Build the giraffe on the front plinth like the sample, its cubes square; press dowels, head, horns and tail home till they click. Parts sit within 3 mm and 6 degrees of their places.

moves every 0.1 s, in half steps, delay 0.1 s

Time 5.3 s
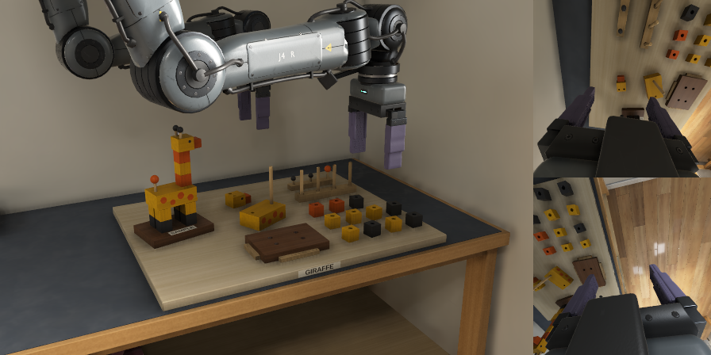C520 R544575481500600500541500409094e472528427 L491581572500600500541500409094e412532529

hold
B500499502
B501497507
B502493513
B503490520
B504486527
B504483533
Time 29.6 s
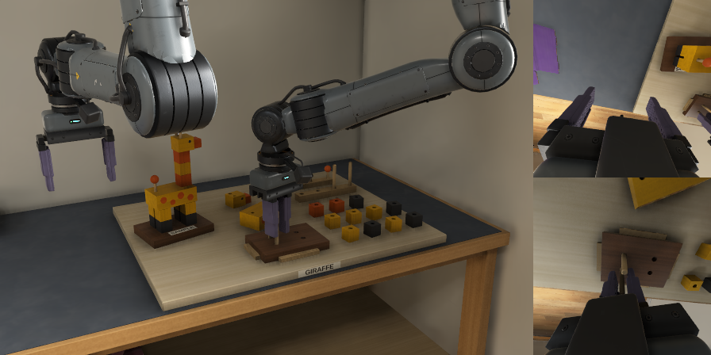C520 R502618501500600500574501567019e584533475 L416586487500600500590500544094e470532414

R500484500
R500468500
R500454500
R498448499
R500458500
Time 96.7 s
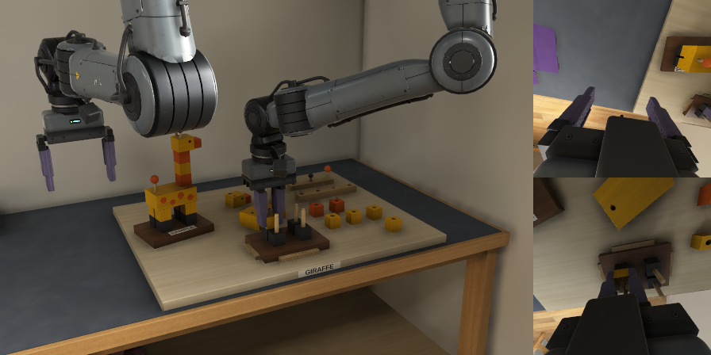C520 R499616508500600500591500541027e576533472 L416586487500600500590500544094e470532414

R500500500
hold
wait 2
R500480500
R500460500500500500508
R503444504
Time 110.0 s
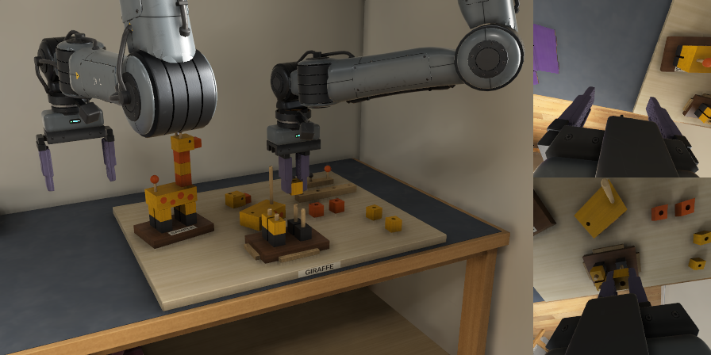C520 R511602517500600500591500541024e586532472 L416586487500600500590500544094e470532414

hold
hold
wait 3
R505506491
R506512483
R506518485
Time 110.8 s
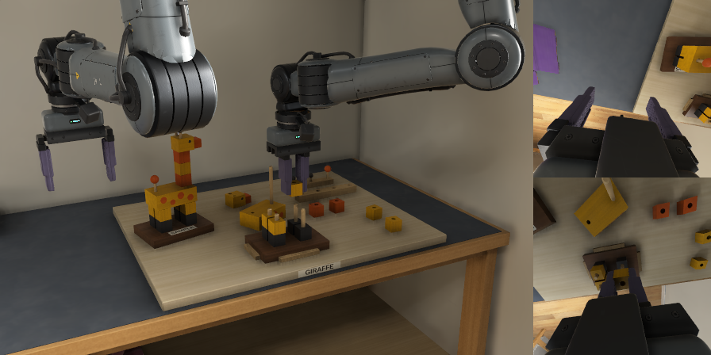C520 R512603516500600500591500541024e586532472 L416586487500600500590500544094e470532414

R504522493
R501522498
R501520498
R500522500
R500526500
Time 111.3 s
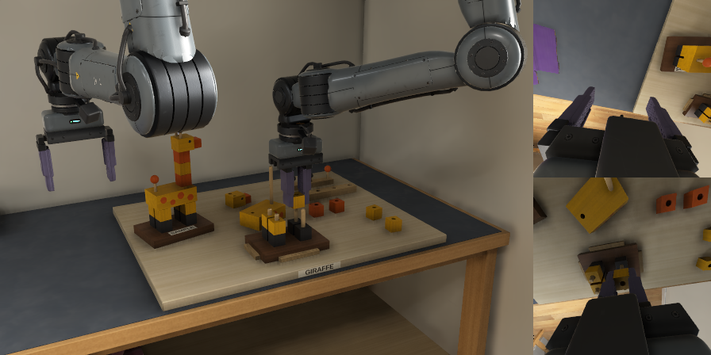C520 R512608514500600500591500541024e585531468 L416586487500600500590500544094e470532414

R498532499
R500534500
R500524500502500501500
R499512502
R500506500
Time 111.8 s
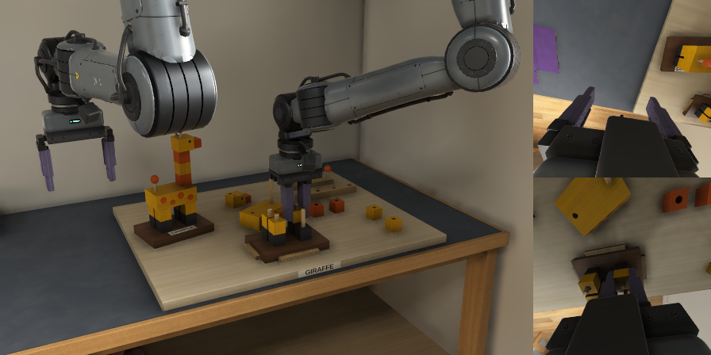C520 R512616514500600500591500541024e581531465 L416586487500600500590500544094e470532414

hold
hold
R500502500500500500510
hold
hold
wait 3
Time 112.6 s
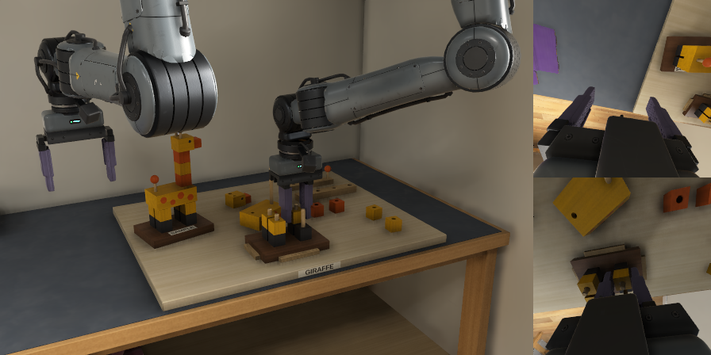C520 R512616514500600500591500541034e581531465 L416586487500600500590500544094e470532414

hold
hold
R500480500
R500460500500500500508
R504448502
R512446504
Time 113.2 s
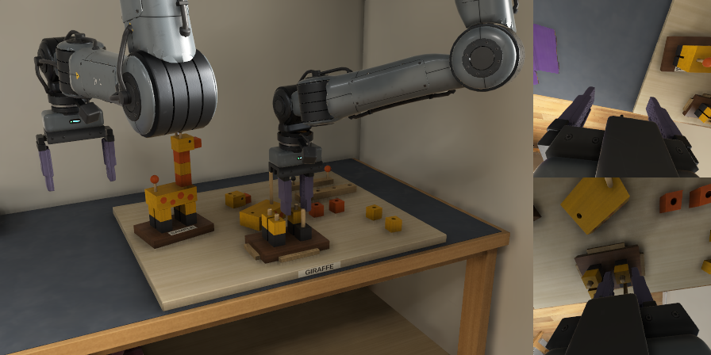C520 R512610514500600500591500541034e583531467 L416586487500600500590500544094e470532414

R534460508500502500500
R559480512
R580502514500504500500
R591516520500506500500
R595524520
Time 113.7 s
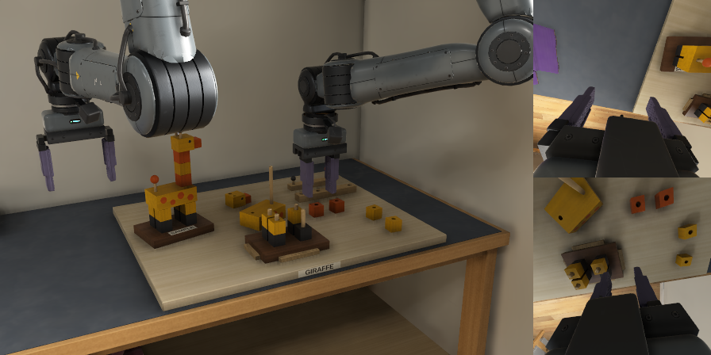C520 R527604517500600500592500539042e591528462 L416586487500600500590500544094e470532414

R595528520500504500500
R595530520501506498500
R595528520501506498500
R591524520
R579520516500502500500
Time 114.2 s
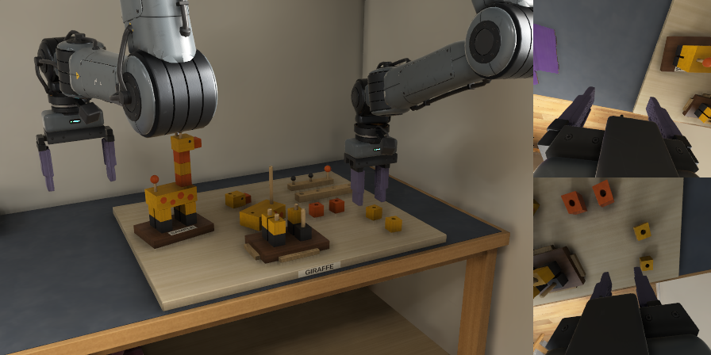C520 R553612523500600500594500535042e582523444 L416586487500600500590500544094e470532414

R557512511
R537504508501502498500
R518500505
hold
hold
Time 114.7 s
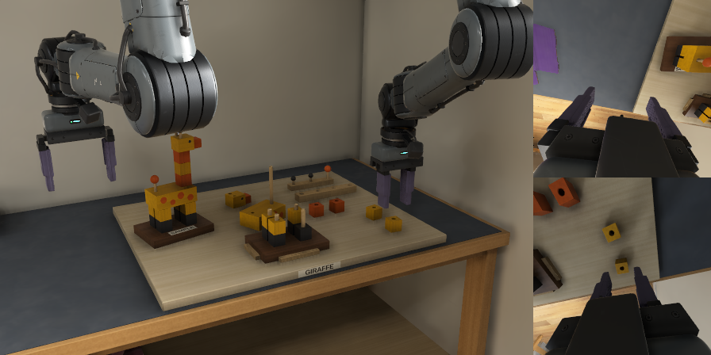C520 R564614525500600500594500534042e575523442 L416586487500600500590500544094e470532414

hold
hold
R500516500
R501532498
R501546498
R500552500500502500488
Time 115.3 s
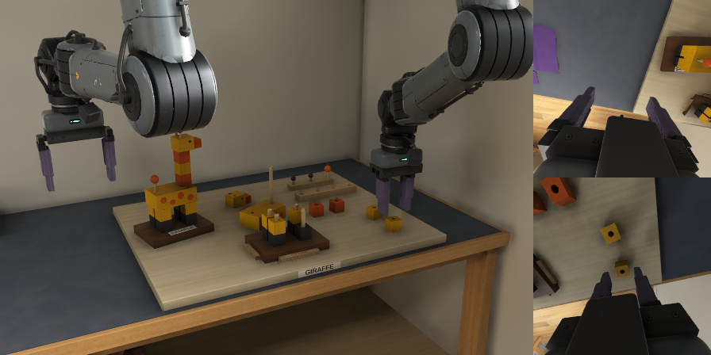C520 R564619525500600500594500534042e575524444 L416586487500600500590500544094e470532414

R500542500
R500526500
R501512498
R500504500
hold
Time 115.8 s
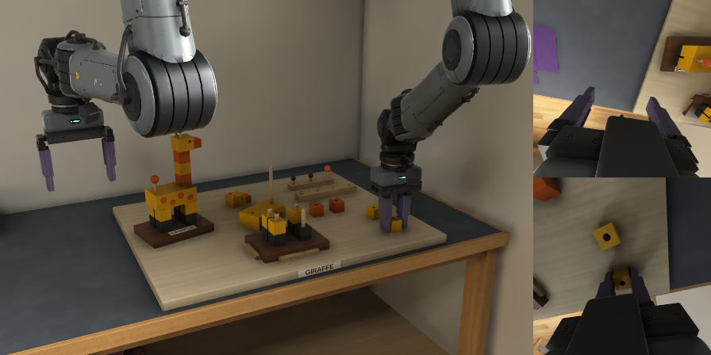C520 R564627525500600500594500533030e574526447 L416586487500600500590500544094e470532414

R500500500500500500485
hold
hold
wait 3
R486488497500498500500
R471476492
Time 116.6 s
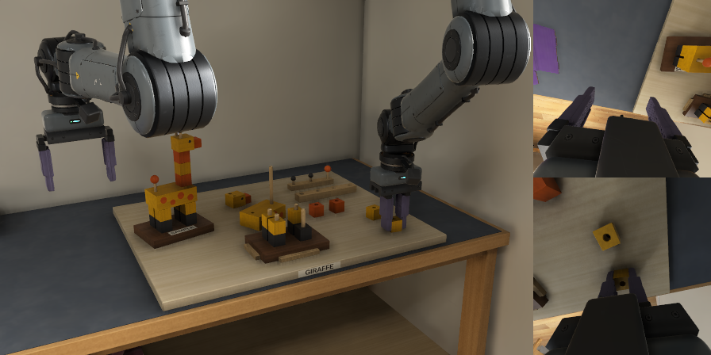C520 R564627525500600500594500533024e574526447 L416586487500600500590500544094e470532414

R452466484500498500500
R436458480
R423452478500496500500
R419452478500494500500
R418454476
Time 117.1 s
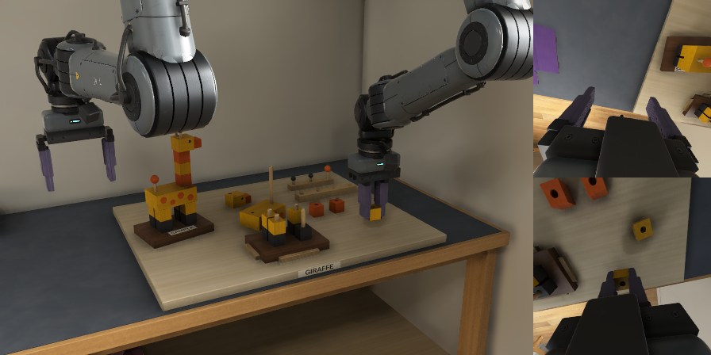C520 R550617521500600500594500535024e580524445 L416586487500600500590500544094e470532414

R415456477499496502500
R412458475499494502500
R412462475
R419470474500496500500
R427478476
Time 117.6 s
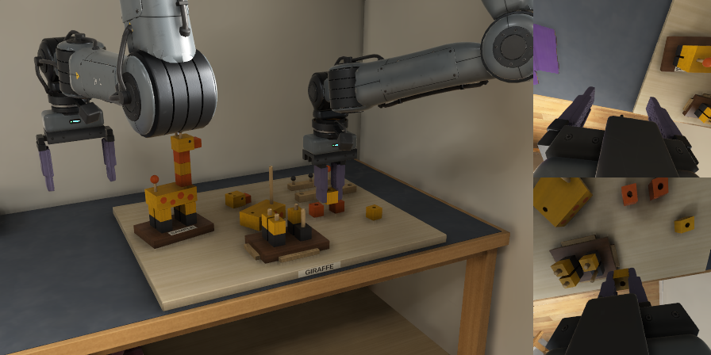C520 R529606514500600500592500539024e592527459 L416586487500600500590500544094e470532414

R447488484497498501500
R467496490497498501500
R483498494
hold
hold
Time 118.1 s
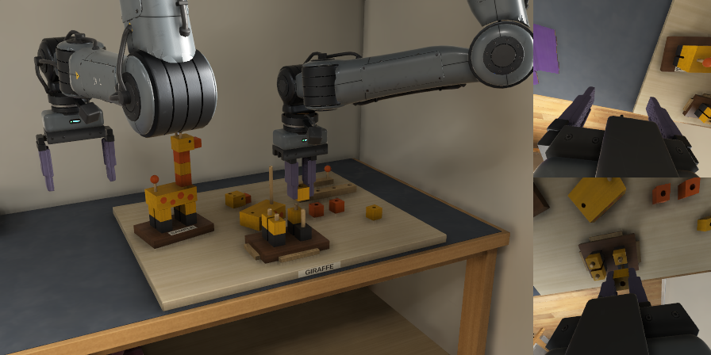C520 R514602510500600500591500541024e590531470 L416586487500600500590500544094e470532414

hold
hold
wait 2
R505506491
R508512484
R507520486
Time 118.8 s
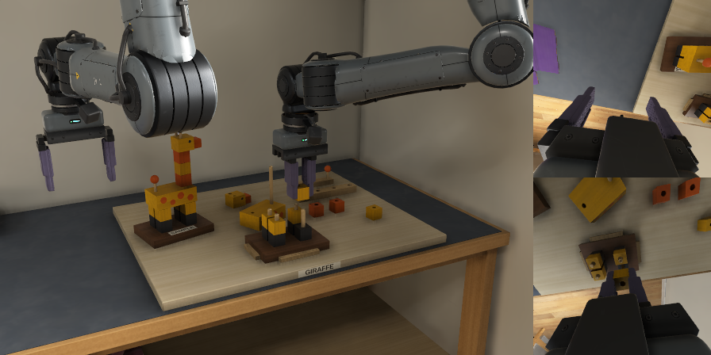C520 R514602510500600500591500541024e590530469 L416586487500600500590500544094e470532414

R504524493
R501520498
R501518498
R500522500
R500528500
